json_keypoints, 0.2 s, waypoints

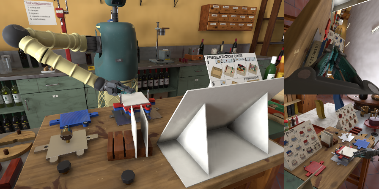R 649 14 80, 67 74 -6, 8 1 100, 3. Base. Camera 1468 -117 388, -91 22 -36, 23 97 0
{"arm": {"points": [568.5, -74.6, 86.9, 648.4, 13.7, 68.5, 650.2, 13.8, 91.6]}, "base": [0.0, 0.0, 0.000]}

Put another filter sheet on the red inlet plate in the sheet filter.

{"arm": {"points": [568.5, -74.1, 84.9, 647.5, 14.1, 55.6, 651.0, 14.5, 100.2]}, "base": [-0.2, 0.0, 0.000]}
